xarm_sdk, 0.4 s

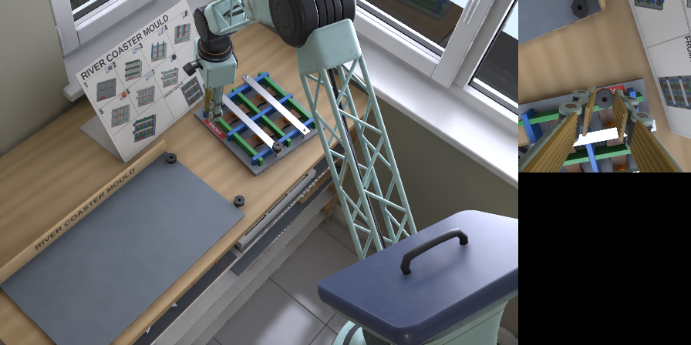R 814 -289 910, -1 1 -100, 88 -48 -1, 28. Camera 72 567 2289, 30 -47 -83, -76 -65 9
arm.set_servo_cartesian([814.2, -289.3, 909.6, -179.5, -0.2, 61.5])
arm.set_gripper_position(137)

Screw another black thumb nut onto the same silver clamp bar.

arm.set_servo_cartesian([841.5, -333.2, 909.6, -180.1, -0.2, 94.8])
arm.set_gripper_position(3)
